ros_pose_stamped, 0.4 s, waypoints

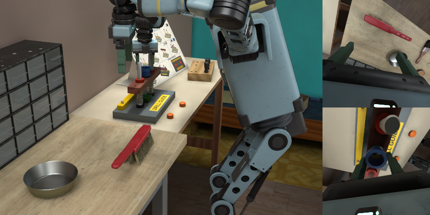R 432 -150 198, 0 0 -100, -97 -25 0, 52. L 408 438 404, 0 0 -100, 0 100 0, 110. Base. Camera 181 1633 786, 9 -91 -40, -100 -10 0
right_pose: {position: {x: 0.4320, y: -0.1499, z: 0.1978}, orientation: {x: 0.791, y: -0.611, z: 0.001, w: 0.000}}
right_gripper: {position: 0.0521}
left_pose: {position: {x: 0.4083, y: 0.4379, z: 0.4042}, orientation: {x: 0.001, y: -1.000, z: 0.001, w: 0.000}}
left_gripper: {position: 0.1100}
base: {forward: 0.0000, left: 0.0000, turn_left: 0.000}

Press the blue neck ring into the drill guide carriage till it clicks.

right_pose: {position: {x: 0.4319, y: -0.1508, z: 0.1840}, orientation: {x: 0.791, y: -0.612, z: 0.001, w: 0.000}}
right_gripper: {position: 0.0421}
left_pose: {position: {x: 0.4083, y: 0.4378, z: 0.4043}, orientation: {x: 0.001, y: -1.000, z: 0.001, w: 0.000}}
base: {forward: -0.0001, left: -0.0001, turn_left: 0.000}
